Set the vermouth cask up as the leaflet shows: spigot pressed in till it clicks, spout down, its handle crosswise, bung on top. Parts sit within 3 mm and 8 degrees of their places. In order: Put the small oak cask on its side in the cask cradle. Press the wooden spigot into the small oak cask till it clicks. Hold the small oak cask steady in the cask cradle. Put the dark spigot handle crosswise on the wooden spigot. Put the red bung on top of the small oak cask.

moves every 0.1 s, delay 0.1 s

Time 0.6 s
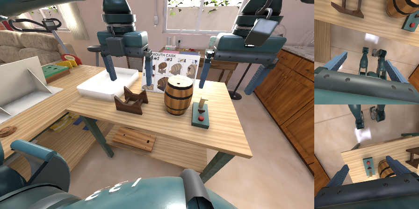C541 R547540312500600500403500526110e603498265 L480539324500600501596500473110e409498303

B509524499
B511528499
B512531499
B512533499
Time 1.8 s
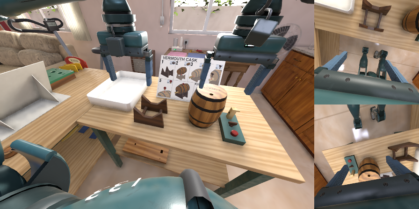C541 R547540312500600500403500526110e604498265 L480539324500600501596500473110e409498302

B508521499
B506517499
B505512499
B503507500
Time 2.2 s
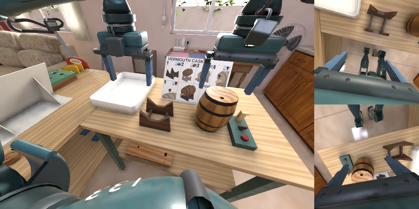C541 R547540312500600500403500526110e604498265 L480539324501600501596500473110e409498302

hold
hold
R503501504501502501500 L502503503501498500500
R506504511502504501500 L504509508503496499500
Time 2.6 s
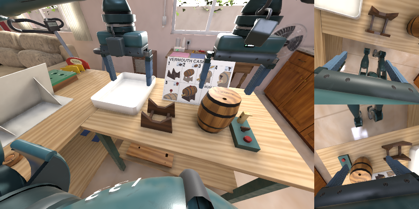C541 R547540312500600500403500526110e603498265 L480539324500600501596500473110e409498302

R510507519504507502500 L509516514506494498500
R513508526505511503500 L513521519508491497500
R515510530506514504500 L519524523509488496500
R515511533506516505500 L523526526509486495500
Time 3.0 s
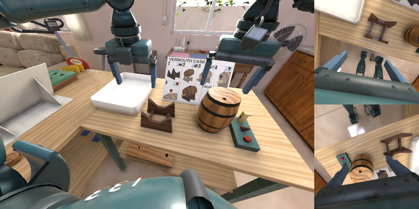C541 R551542320497600505407496536110e605501265 L484545329503600509598499482110e410499304

R514510533505516506500e501507504 L528525525508485494500e520500511
R512508531504516506500 L532523523506484493500e524499511
R510507528503516506500 L535520521505484493500
R509507527502516507500 L537517520503484492500
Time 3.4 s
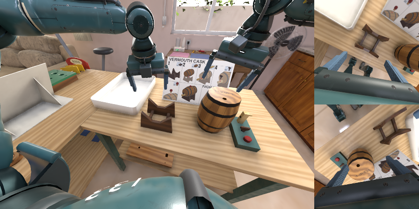C541 R557547334491599513419485557110e606504267 L496556340508597521600491505110e419500309

R509507525501516508500 L539514517500485491500
R509506522500515509500 L540512515499485490500
R509505519500515510500 L540509512497485490500
R509505516499515510500 L539507510495486490500e530506508
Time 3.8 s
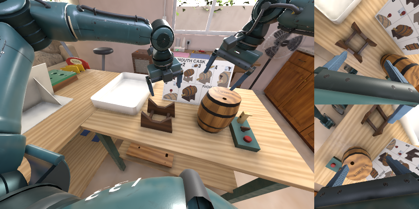C541 R561549345483597517438476575110e605508270 L513563348514596525594479528110e432502315

R510504514498514511500 L538505508494486490500
R511503512498513511500 L535503507492487491500
R512502509497513511500 L533502506491488490500
R513502507496513512500 L531501505491488490500
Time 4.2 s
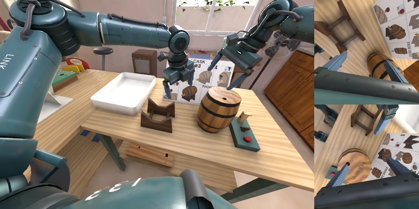C541 R565551352471594520460470587110e607513272 L529566352523596519582471549110e445506319

R515502504496512512500 L528500504490489491500
R518502501496512512500 L526499503489490491500
R519502498496512513500 L523499503488490491500
R520502495495512513500 L520499503487491491500e512511503
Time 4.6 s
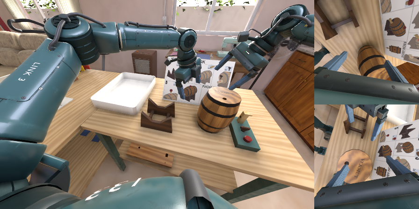C541 R572552354458588521484470594110e610517270 L542566353534594508568469567110e453512321

R522502492495512512500 L518498503487492491500
R524503489494511512500 L515498504487492491500
R525504486494511512500 L512498503486493491500
R526507483493512511500e517508478 L509498504486493491500
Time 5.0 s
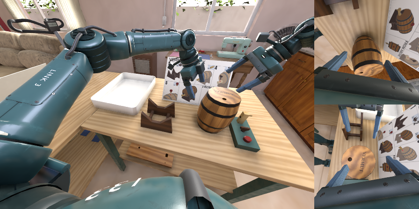C541 R581553351446581522506477597110e617522265 L550565355546589495554477581110e458518322

R527510480493512510500e518509474 L506497503486494492500
R526513479493512510500e517510474 L504497502485495493500
R523517481493512508500 L504498501486495493500
R519518484493511506500 L503499501488496494500
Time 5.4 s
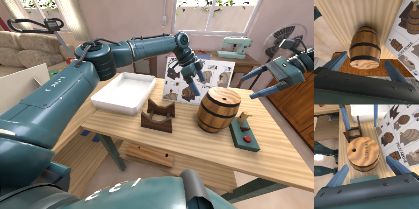C541 R593557342437574525527490596110e625526254 L553564356558579481544490589110e460525324

R511515489495507504500 L503500500492497496500
R504512494497504502500 L504503499495499498500
R500508498 L503504499498500499500
R499505500 L502503499
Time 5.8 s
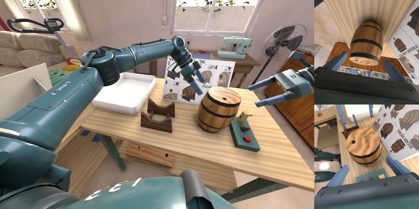C541 R598564337436572527539500592110e628529247 L555564356563572473539500592110e461529324

hold
hold
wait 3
R500499501
hold
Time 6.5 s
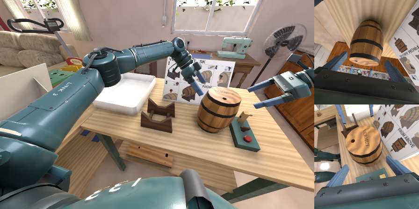C541 R598565337436572527539500592110e628530247 L555565356564572473540500592110e461529324

hold
hold
R499505500 L500505500
R498511500 L501511500
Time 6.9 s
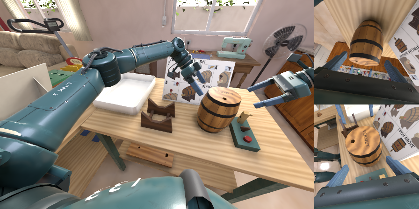C541 R598565338436572527539500592110e628530248 L555565356564572473539500592110e461529324

R497521501 L502521499
R495528501 L504528499500499499500
R494533502 L504534499e500515501
R494535502 L504535498
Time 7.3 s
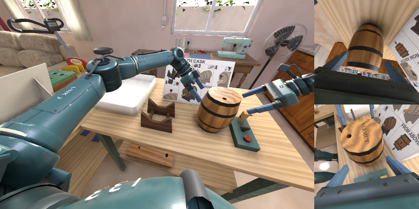C541 R596575338436572527539500592110e628533248 L556575356564572473539500592110e461534325

R494535501 L505535497
R494533501 L505534498
R493528502 L505528498
R493523503e498505506 L506522498
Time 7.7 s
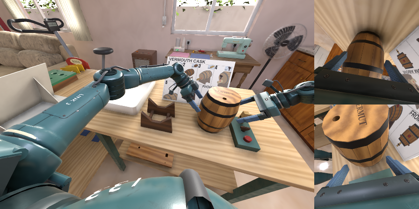C541 R594590339436572527539500592110e628539249 L558590355565571473539500592110e463542324

R493515503 L507515497
R492507503 L508509497
R492503503 L508502497
R492501503 L508500496
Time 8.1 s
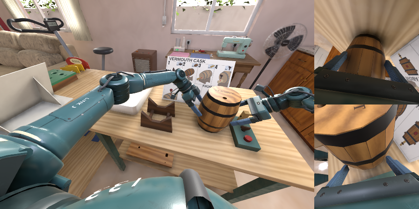C541 R591595340436572527539500592110e627540251 L561595354564572473539500592110e466546323

R490501504 L509500496500499499500
R489501504 L510500496
hold
R489501505500499502500
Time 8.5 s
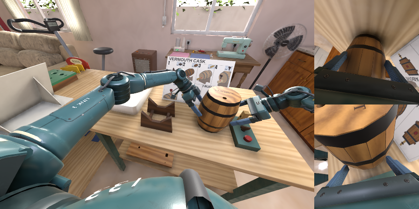C541 R591595340437572527539500592110e627540252 L561595354564572473539500592110e467546323

hold
L510500495
hold
hold
R488500504 L510499495e504496499
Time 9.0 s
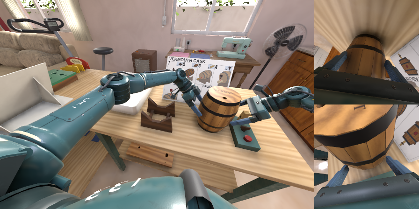C541 R591595341436572527539500592110e627540252 L561595354564572473539500592110e467546323

R488497504 L510496495e503495499
R488490504 L510489495
R488482503 L510481495
R488470503 L510470494
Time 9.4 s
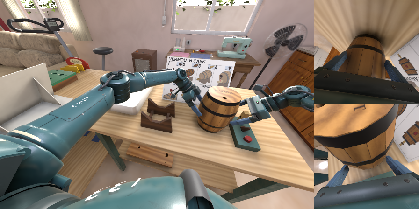C541 R591594340437573526539500592110e627539251 L561594353563573473539500592110e467544323

R488465502 L510465493
R489467503 L511466494
R489473503 L511472494
R488480503 L510480494
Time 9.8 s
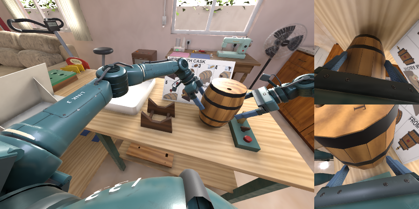C541 R591583340437573526539500592110e627535251 L561583354563573474539500592110e466539323

R488486502 L510486493
hold
R488493503
R488494503
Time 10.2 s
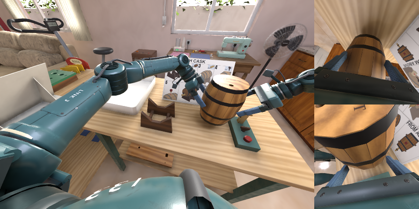C541 R591580340437573526539501592110e627534251 L561580354563573474539500592110e466537323

hold
L510494493
R486494503503500502500 L508493493500499496500
R483493503504500502500 L505492494502499496500
R478490504507499501500 L500490494505499495500
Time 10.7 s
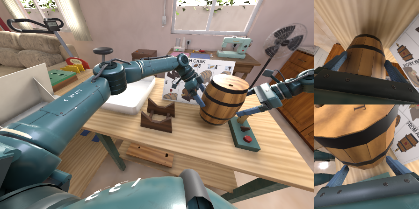C541 R590579340438573527539499592110e627534250 L560580354563573475539498592110e465536323

R474487504510499500500 L495488494508499494500e472489504
R468485505514498499500 L489485494511499492500e464485504
R464484505516498498500 L485482494513499491500
R461483505517497497500 L483482494514499492500
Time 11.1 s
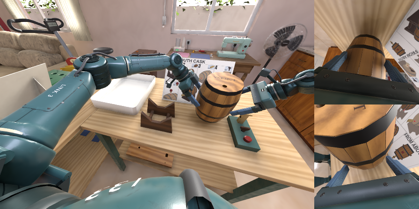C541 R583577341441571538538483591110e628533247 L553577355567573487537482591110e453532325

R460482505518497497500 L482481494515499492500
R460482505518497497500 L481481494515499491500
R460482505518497497500 L481481494515500491500
R460482505518497497500 L482482494515500491500
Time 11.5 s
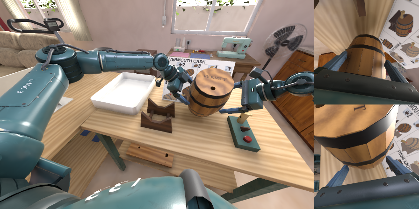C541 R571572343446565553533459585110e629532244 L541571355573568506533457584110e433526324

R462482505517497497500e496489507 L483482494514500492500
R463482504516496498500e494487510 L485483494513501492500
R465483504515496498500 L487485494513501493500
R468485503514496498500 L490486493511501493500e483491490
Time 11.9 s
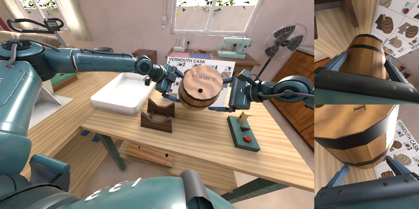C541 R560567344450556566528438574110e629527245 L529566356578559522527437573110e418522318

R470485502513496499500 L493486493510502494500
R470486502512496499500 L494488493509502494500
R470487502511496499500 L494489494509502495500
R470488502511496498500 L494489493509502495500
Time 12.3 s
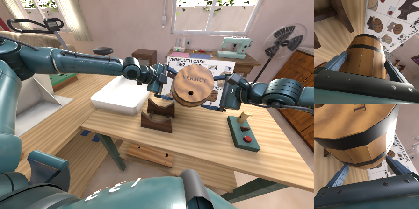C541 R552564345452548574524426563110e627525248 L521563356580550531522425562110e409520313

R470489502512495498500 L494490492510502494500
R469491502513495498500 L493492493511502494500
R467493502513495498500 L492494493511503494500
R466495501513495497500 L491496493511503494500
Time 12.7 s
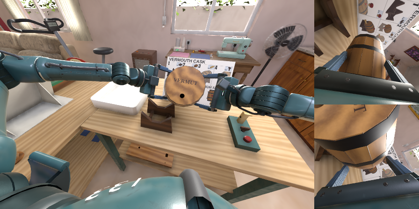C541 R545562346454538580519416551110e626533252 L514561357582541540518415550110e400524308

R466496501513494497500 L492497493512503494500
R467498501512494497500 L493499493511503495500
R469499500511495497500e488533515 L495500493510503495500
R470500499511494497500e486540512 L497500493510503496500
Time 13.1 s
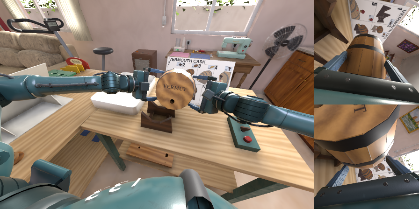C541 R537563347455527585514408537110e624544257 L505562357583529547512407536110e391535302

R471500499510494498500e483550508 L498501492509504496500e494523491
R470500499510494497500e476558506 L499500492508504496500e495523492
R472500500509495497500e470562502 L500500492508504496500e496522492
R472500500509495497500e464560499 L502499491508504496500e498521493
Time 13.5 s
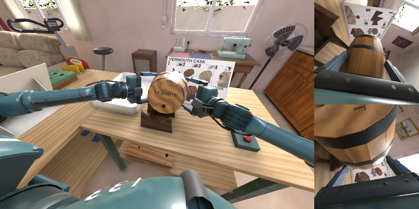C541 R530565348454518587509404525110e618566258 L498564358584520551508403524110e385545296

R474501500509495497500e460557496 L503500491508504497500e499521493
R474501500509495497500e456551494 L503500490509505496500
R474501501509495497500e455544493 L503500490509505496500
R474501501508495497500e456535494 L503499490508505496500
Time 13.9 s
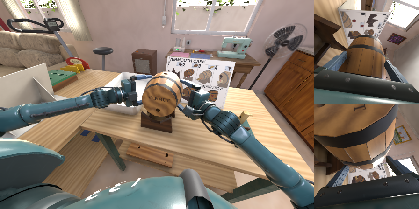C541 R525567348454510588505401514110e602591254 L492567358584511553504401513110e383555289

R474502500508496497500e459527495 L503500491508504497500
R475504500507496498500e467520495 L504502491508504497500
R477507501506496498500e473514496 L506505490506505497500
R480510501505496498500e479510496 L508508490505505498500
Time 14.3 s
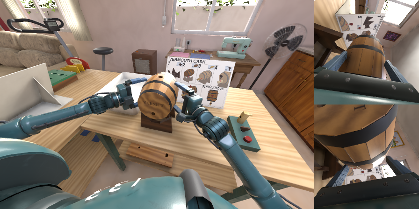C541 R520570349453503588502400504110e587604248 L488570358584503555501400503110e381563283

R482511500e482508496 L511510490
R484510500e487505498 L513509490502504499500
R484507500e491503500 L514505490
R485503500e492502503 L514501490
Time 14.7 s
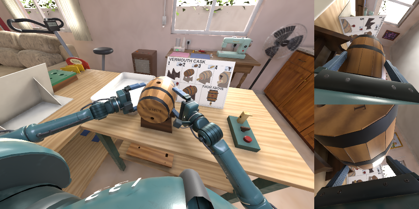C541 R519576349453501588501400501110e580609243 L486576358583500555500400501110e382569279

R485500500e492501505 L514498491
R485498501 L514496491
hold
hold
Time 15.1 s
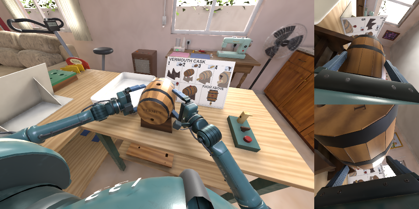C541 R519578349453500588501400501110e578610241 L486578358584500555500400501110e383571279

hold
R486497500 L515495491
R486498501502496499500e495499506 L516496491502505499500
R487501502e495500505 L516499492503504499500
R487502502502496499500e497499505 L516501492
R487503502e497499505 L516501492502504499500
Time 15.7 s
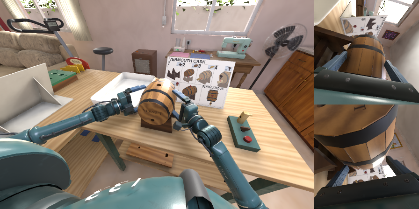C541 R519579349452500588500400500110e577611240 L486579358583499555500400499110e384572279

R486502502e495500505 L515500492
R485502501e494500505 L515500491
R485502500e494500504 L514500491
R485501500e493500505 L514498491
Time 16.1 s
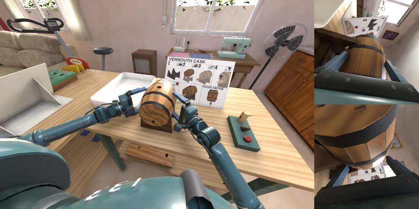C541 R520582349452499588500400499110e576611238 L487582358583499556500400499110e385575278

Re493501505 L515498491
R485501501 L515499491
hold
R485501501501496499500
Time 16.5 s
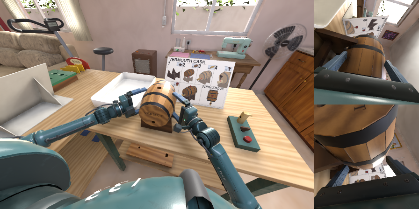C541 R520582350452499588500400499110e575612238 L487582359583499556500400498110e385576278

hold
hold
R488501500501497500500e495500504 L512499492
R492500500e494501501 L508499494501503499500
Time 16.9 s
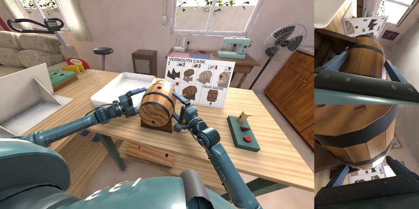C541 R520582350452499588500400499110e575612238 L487582359583499556500400498110e385576278

R497500499500498500500 L503499497501502500500
R503500499500500500500 L498499499500501500500
R507499498 L494499501
R508499499 L493499503500500500500
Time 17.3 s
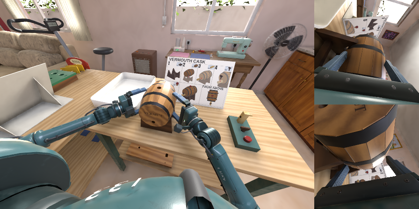C541 R520582349452499588500400499110e573613237 L487582358583499555499400499110e385575278

R505500500 L496500502
hold
hold
R500500500500501500500
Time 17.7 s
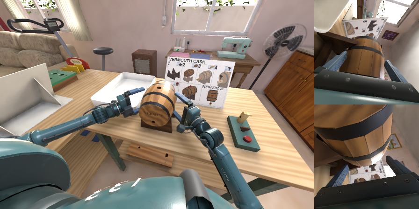C541 R522582349452499587500400499110e575612237 L485582359583499555499400499110e384574278

hold
hold
R503499498 L497499500
R507498495 L493498500
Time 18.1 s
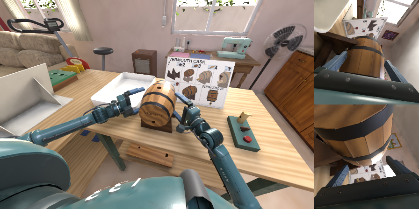C541 R522582349452499588500400499110e575612237 L485582359583499555499400499110e384574278

R514497494502499501500 L488496500
R520497496504498501495 L483492500
R527498503506498502500 L480484500
R532500510506497503494 L480478502
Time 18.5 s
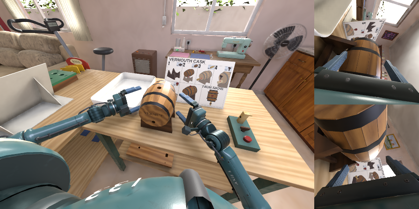C541 R528581347451496587501400495105e583611235 L479580359583499555500400499110e381570276

R534501516503497502500 L484476503
R533502520499497501500 L487477503
R532502521495497500495 L490480503
R532502519491498498500 L493486502
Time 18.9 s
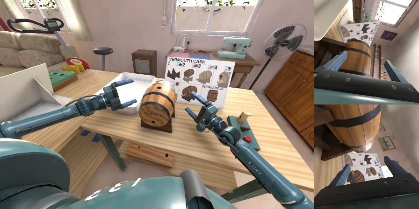C541 R542581353447490584505400491099e607594241 L472570360583499555500400499110e376559274

R530502517489498497494 L496490501
R531502513486500496500 L498494501
R534501509483502495495 L499498501
R532502505482504496500
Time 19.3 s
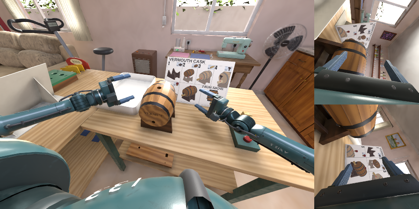C541 R556582361446506584501400508088e622567250 L470565361583499555499400499110e375554274

R532502503483506496496
R529505500483508497500e506468499
R528504500484509497496e504479497
R525505500484509496500e502484499
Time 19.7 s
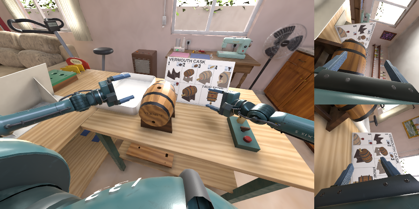C541 R569583362454531583498406534079e627547251 L470565361583499555499400498110e375554274

R525505501484509496497
R524505501484509496500
R523505500484509496497
R522504499484508496500
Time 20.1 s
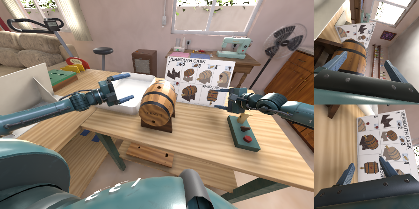C541 R580585362467553578499417556072e627541251 L470565361583499555499400498110e375554274

R520503498484507496500
R520501496483507496500
R520499494483507497495
R518498492483507498500
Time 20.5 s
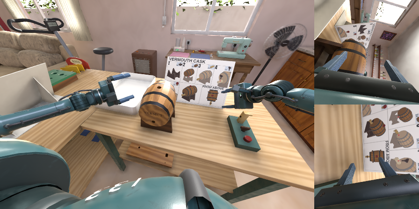C541 R590586361480573566502433575069e625536255 L470565361583499555499400498110e375554274

R517497491483506498500
R516495490482505498500
R516494488482506498495
R515494486483506499500
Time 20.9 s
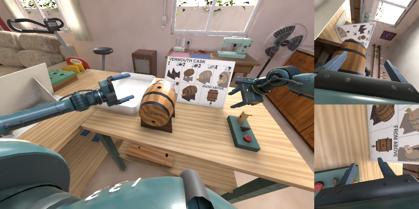C541 R598585357487588545508455589064e622531259 L470565361583499555499400498110e375554274

R516495485482506499497
R518496484483507498500
R520499484483507497500
R521503485485507497500
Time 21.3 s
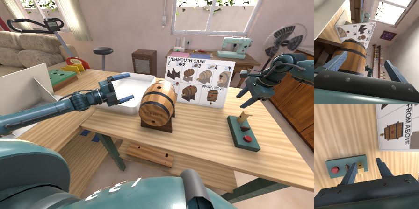C541 R605583350492597521516480597056e618528264 L470565361583499555499400498110e375554274

R521507486487507496497
R518511489491506496500
R512511494494504497500
R506509497
